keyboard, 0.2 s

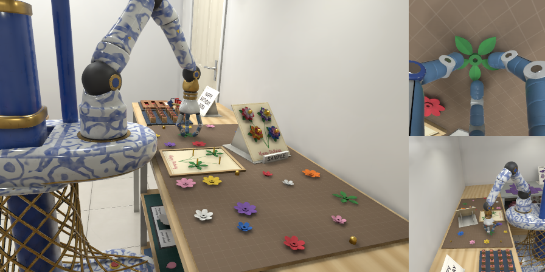R -43 377 1153, 0 100 -1, 76 0 65, 36, tips 0 -26 146, 22 11 146, -23 14 146. Base. Camera 402, 2 32 95, 100 -7 0

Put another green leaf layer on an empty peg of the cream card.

> r7 x15
